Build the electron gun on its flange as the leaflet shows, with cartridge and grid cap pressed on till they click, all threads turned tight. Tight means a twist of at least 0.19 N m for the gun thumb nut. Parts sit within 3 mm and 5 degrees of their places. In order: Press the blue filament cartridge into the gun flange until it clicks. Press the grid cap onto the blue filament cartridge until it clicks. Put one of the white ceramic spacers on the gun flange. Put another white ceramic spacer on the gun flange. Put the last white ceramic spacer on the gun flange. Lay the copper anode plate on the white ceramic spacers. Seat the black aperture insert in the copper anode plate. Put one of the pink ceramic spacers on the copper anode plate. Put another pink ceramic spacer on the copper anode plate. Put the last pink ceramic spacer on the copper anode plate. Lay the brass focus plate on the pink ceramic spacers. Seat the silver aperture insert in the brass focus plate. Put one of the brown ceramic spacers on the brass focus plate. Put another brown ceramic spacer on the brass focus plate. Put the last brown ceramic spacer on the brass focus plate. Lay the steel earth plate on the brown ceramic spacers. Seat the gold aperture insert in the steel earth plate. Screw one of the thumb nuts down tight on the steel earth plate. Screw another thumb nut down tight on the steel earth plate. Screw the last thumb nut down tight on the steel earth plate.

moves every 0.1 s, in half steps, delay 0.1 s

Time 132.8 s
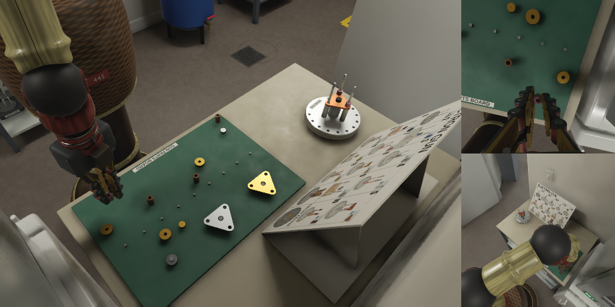C551 R445645343500600500452499412011e425482386

R593476552502476500500
R593476552502474498500
R591476552502474498500
R591476554502472498500
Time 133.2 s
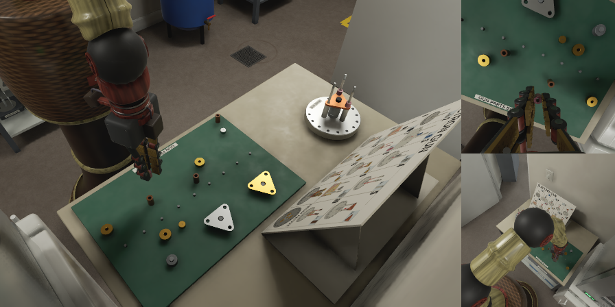C551 R466640354499600499468499405011e436479396

R591474552502472498500
R591474552502474498500
R591476552502474498500
R593478550500472498500
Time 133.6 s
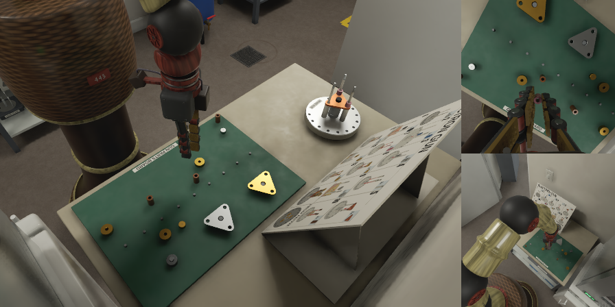C551 R483636364499600500486500401011e443478403

R593476550502472498500
R591474550502474498500
R589476552502474498500
R591474550502474498500
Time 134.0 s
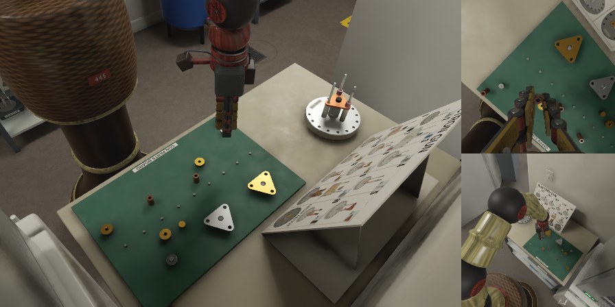C551 R507631377499600500508500400011e454478413

R589476552502472500500
R591476550500472498500
R589476550500474498500
R591474550502474498500
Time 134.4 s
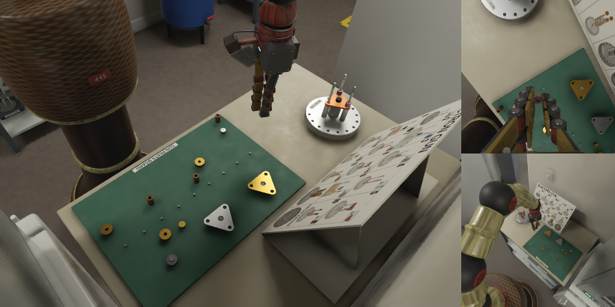C551 R527626388499600499529500404011e463481421

R589476552502474498500
R589476552502474498500
R589474552500474498500
R589474550500476498500
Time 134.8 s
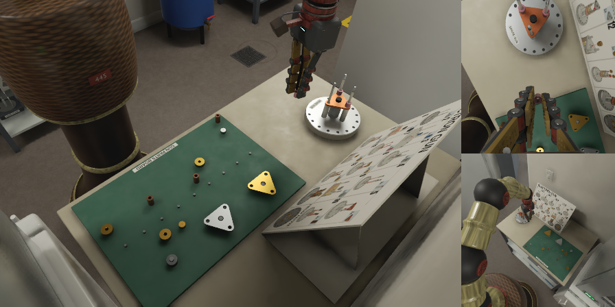C551 R547621400499600500547500412011e471485427

R582476547500482498500
R572482540502488498500
R553498529502494498500
R532516519
